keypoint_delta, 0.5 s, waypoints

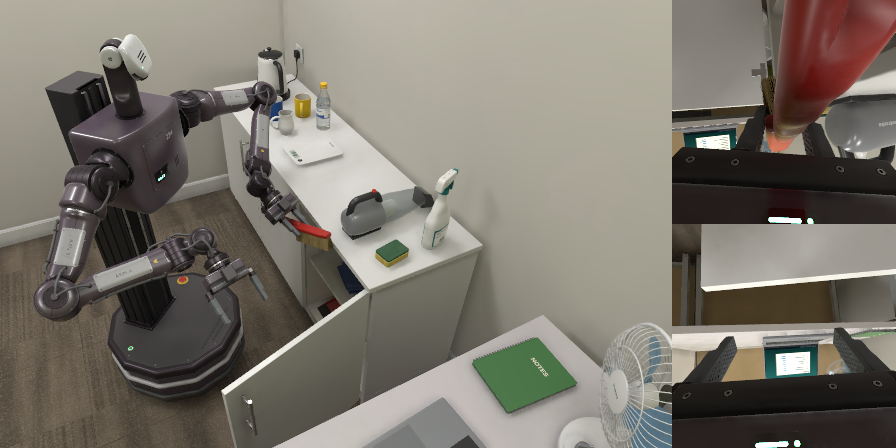R -213 972 819, 56 57 -60, 73 0 68, 110. L -89 1038 1218, 71 51 -49, 63 -17 76, 38. Camera 1802, 2 64 77, 100 -2 0

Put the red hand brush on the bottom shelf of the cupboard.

R500500499499500500499500500 L476573278504510596556507592
